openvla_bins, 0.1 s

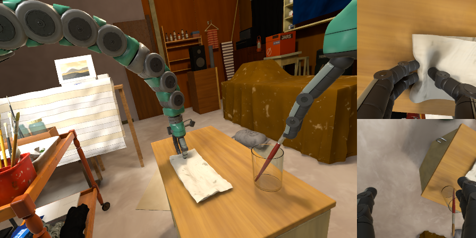R 221 18 187, 18 94 30, -69 -10 72, 126, tips 0 -75 146, 12 74 147, -12 74 147. L 16 148 708, 18 94 30, 34 23 -91, 12, tips 0 27 145, 12 -2 147, -12 -2 147. Camera 374, -18 -94 -30

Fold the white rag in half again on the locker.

128 128 128 128 128 128 255 128 128 128 128 128 128 128 128 128 127 128 128 128 128 128 0 128 123 126 128 132 126 128 132 126
